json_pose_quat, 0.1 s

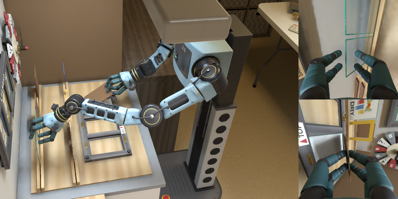R 426 -127 127, 88 1 -47, 47 0 88, 0, tips 19 -9 129, 19 6 129, -19 9 129, -19 -7 129. L 766 157 155, 74 0 -67, -67 0 -74, 30, tips 19 23 131, 19 -23 131, -19 -22 131, -19 23 131. Base. Camera 628 1214 1233, -22 -72 -65, -97 24 6
{"right": {"position": [0.426, -0.127, 0.127], "rotation": [0.362, 0.604, 0.608, 0.365], "gripper": 0.000, "thumb": [0.019, -0.009, 0.129], "index": [0.019, 0.006, 0.129], "middle": [-0.019, 0.009, 0.129], "ring": [-0.019, -0.007, 0.129]}, "left": {"position": [0.766, 0.157, 0.155], "rotation": [0.286, -0.644, 0.648, -0.288], "gripper": 0.030, "thumb": [0.019, 0.023, 0.131], "index": [0.019, -0.023, 0.131], "middle": [-0.019, -0.022, 0.131], "ring": [-0.019, 0.023, 0.131]}, "base": [0.000, 0.000, 0.000]}

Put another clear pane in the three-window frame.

{"right": {"position": [0.426, -0.126, 0.127], "thumb": [0.019, -0.005, 0.128], "index": [0.019, 0.000, 0.126], "middle": [-0.019, 0.002, 0.126], "ring": [-0.019, 0.001, 0.125]}, "left": {"position": [0.766, 0.155, 0.150], "rotation": [0.288, -0.643, 0.648, -0.288], "gripper": 0.029, "middle": [-0.019, -0.024, 0.131]}}
